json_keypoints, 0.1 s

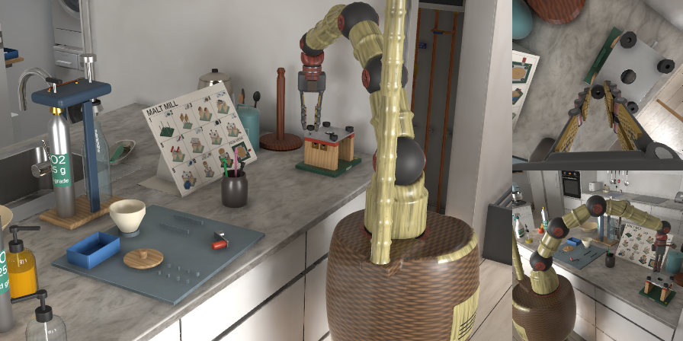R 589 -447 161, 0 0 -100, -82 -57 0, 26. Base. Camera -794 1714 990, 56 -75 -36, -80 -60 0
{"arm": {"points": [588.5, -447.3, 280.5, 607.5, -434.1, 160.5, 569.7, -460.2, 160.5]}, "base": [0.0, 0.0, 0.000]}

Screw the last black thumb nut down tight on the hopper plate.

{"arm": {"points": [588.6, -446.9, 276.4, 603.8, -436.4, 156.4, 573.7, -457.2, 156.4]}}
